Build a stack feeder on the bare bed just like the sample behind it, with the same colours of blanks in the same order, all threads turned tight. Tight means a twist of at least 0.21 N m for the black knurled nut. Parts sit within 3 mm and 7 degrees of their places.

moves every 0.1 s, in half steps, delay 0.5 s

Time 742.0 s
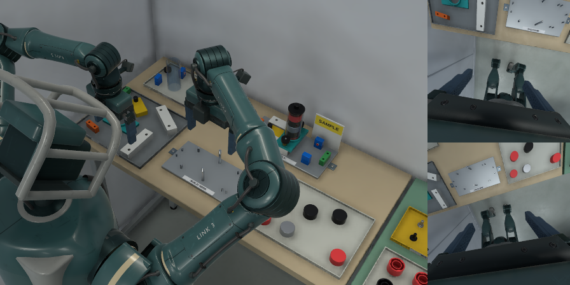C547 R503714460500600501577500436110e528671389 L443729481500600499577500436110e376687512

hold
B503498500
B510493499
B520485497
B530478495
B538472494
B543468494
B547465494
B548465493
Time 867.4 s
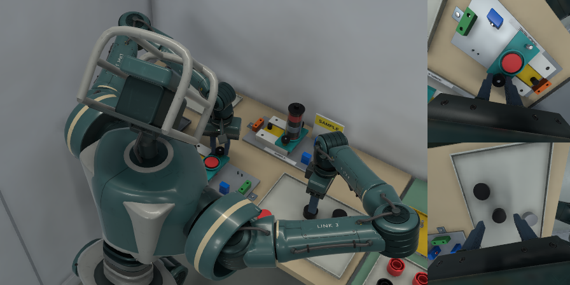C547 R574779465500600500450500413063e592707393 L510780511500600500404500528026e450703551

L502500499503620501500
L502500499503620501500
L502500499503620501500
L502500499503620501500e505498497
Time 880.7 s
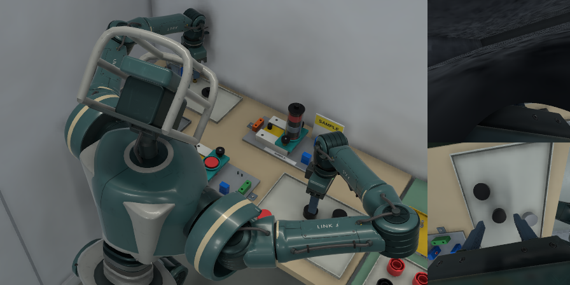C547 R574779465500600500450500413063e592707393 L489785607500600500544500410031e439712554

L500518500500500500491
L500528500
L502532499
L502528499
L500518500
hold
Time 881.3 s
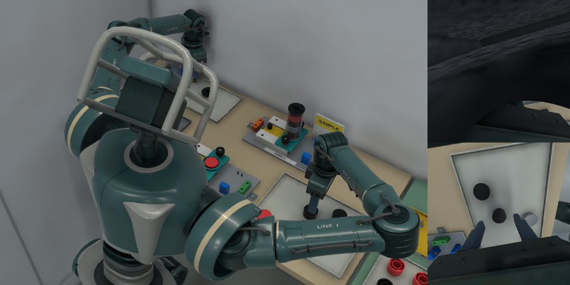C547 R574779465500600500450500413063e592707393 L489787607500600500544500410022e439713554

L500502500
L500500500500500500488
hold
L500500500
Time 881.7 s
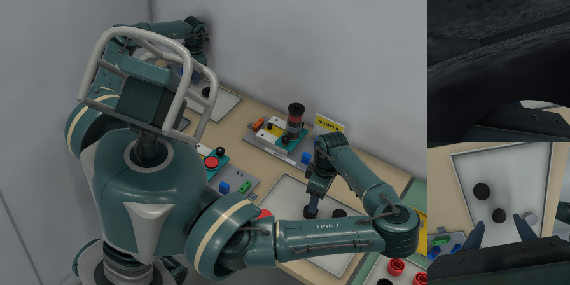C547 R574779465500600500450500413063e592707393 L489792607500600500544500410022e440716554

hold
hold
L500502500501500502494
L500502500500500500504
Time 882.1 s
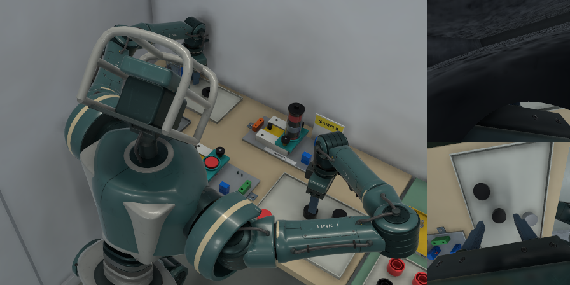C547 R574779465500600500450500413063e592707393 L489793607500600500544500410015e440716554

hold
hold
hold
hold
L500490500
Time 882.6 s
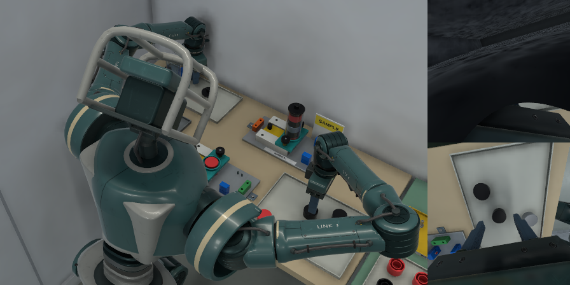C547 R574779465500600500450500413063e592707393 L489793607500600501544501410015e440716554

L501478497499506503500
L502470486498532501500
L502470472498562501500
L503472456500588500500
L505474446498604501500
L506478435498610501500
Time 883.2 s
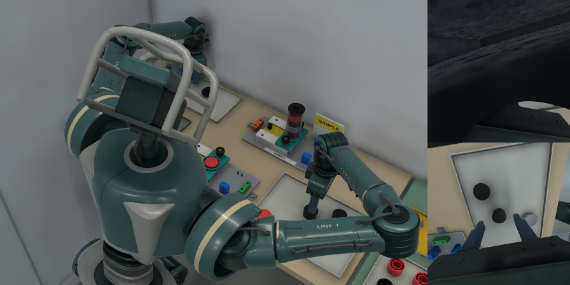C547 R574779465500600500450500413063e592707393 L489792607500600500543500410015e440715554

L506478430498612501500
L507480423498612501500e463482493
L507480423496610502500e472482493
L507482419496612502500
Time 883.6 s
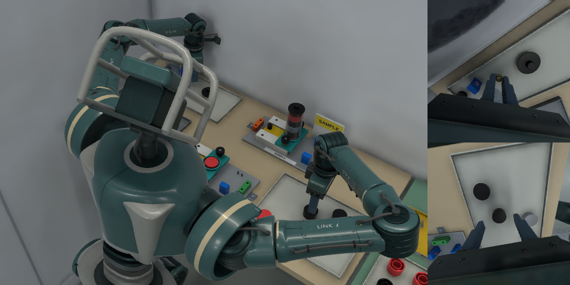C547 R574779465500600500450500413063e592707393 L490786601500600500506500400015e435712554

L507482419498610501500
L508484416498612501500
L508484416498610501500
L509484413498612501500e489492496
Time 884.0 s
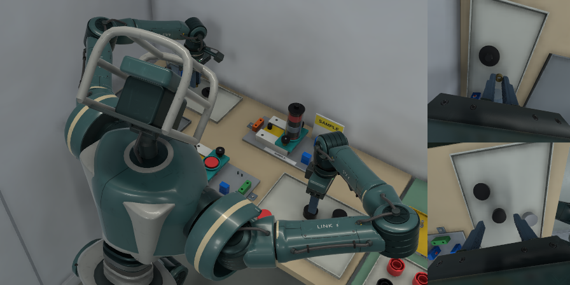C547 R574779465500600500450500413063e592707393 L491781585500600501425500434015e425707553

L507486414498610501500e496490497
L506486412498610501500e499492498
L506488412498610501500e506494499
L508488412498612501500e513492500
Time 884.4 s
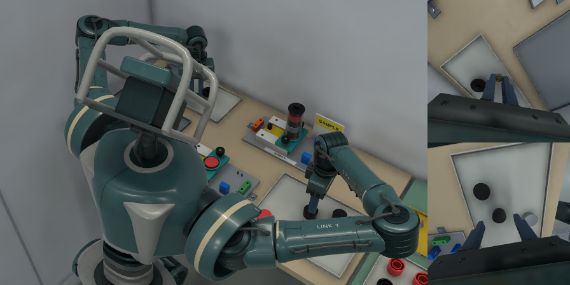C547 R574779465500600500450500413063e592707393 L492778570500600500400500497015e421707552

L508488412498612501500e521492501
L509490413498610501500e523490502
L508492416498610501500e528490502
L508492416498612501500e535492503
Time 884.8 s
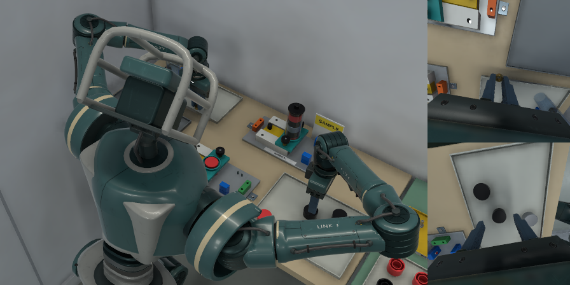C547 R574779465500600500450500413063e592707393 L493775552500600500429500570015e419705551

L508492416498612501500e539490503
L506494417498610501500e545488500
L507496419498610501500e549490500
L507498423498612501500e554496501
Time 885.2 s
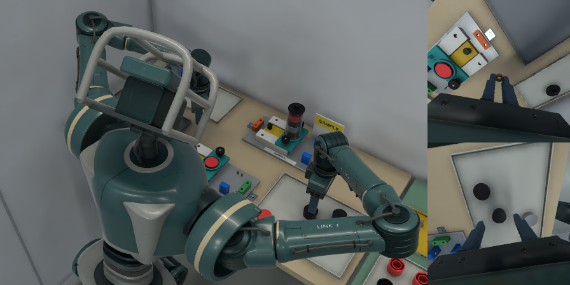C547 R574779465500600500450500413063e592707393 L494773534500600500501500600015e423703551

L506500426498612501500e558494496
L504504431498612501500e556496495
L505506437500608500500e556500495
L503508452500594500500e547506495
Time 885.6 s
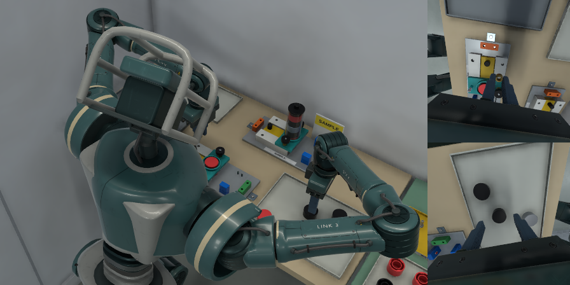C547 R574779465500600500450500413063e592707393 L495771516499600500573500568015e431701552

L503512465498578501500e538508495
L501518479498548501500
L500518491
L499514498499504498500
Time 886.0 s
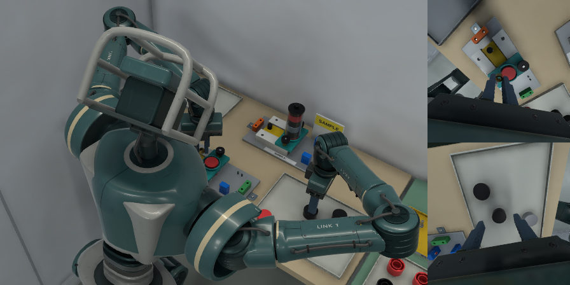C547 R574779465500600500450500413063e592707393 L496771499499600500599501485015e446700551

hold
L500502500500500500500
hold
hold
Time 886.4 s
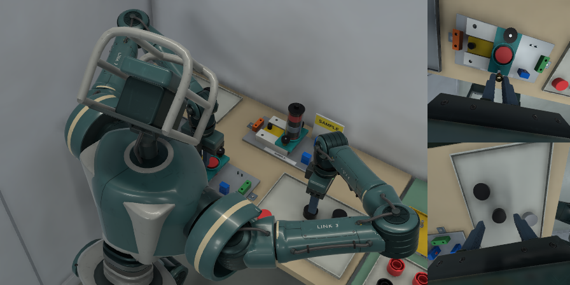C547 R574779465500600500450500413063e592707393 L497774493499600500582501443015e451701550

hold
hold
L501502502
L500502504
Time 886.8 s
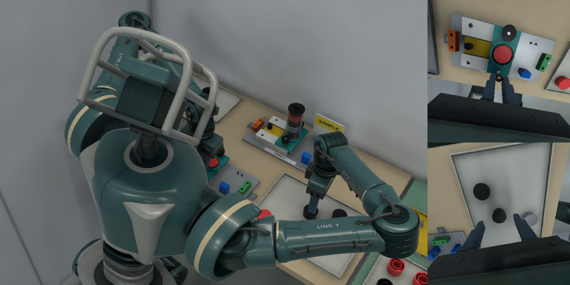C547 R574779465500600500450500413063e592707393 L497776493499600500581500441015e452702550

L498504505
L499508503
L500510500
L500510500
L500510500
L500512500
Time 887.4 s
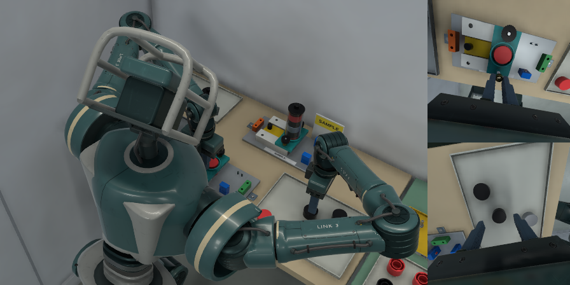C547 R574779465500600500450500413063e592707393 L497776493499600500581500441015e452703550

L500512500
L500510500
L500510500
L500510500
